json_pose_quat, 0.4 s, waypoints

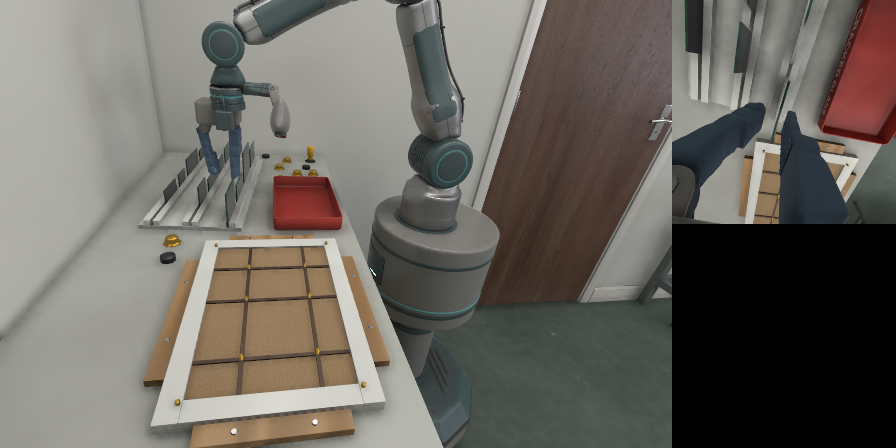R 538 61 125, 0 0 -100, -100 7 0, 25. Base. Camera 440 808 405, -17 -86 -48, -99 15 8
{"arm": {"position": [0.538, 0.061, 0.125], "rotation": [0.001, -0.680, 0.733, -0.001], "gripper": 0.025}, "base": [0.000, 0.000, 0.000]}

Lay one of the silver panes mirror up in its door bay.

{"arm": {"position": [0.541, 0.061, 0.072], "rotation": [0.001, -0.684, 0.730, -0.003], "gripper": 0.021}}
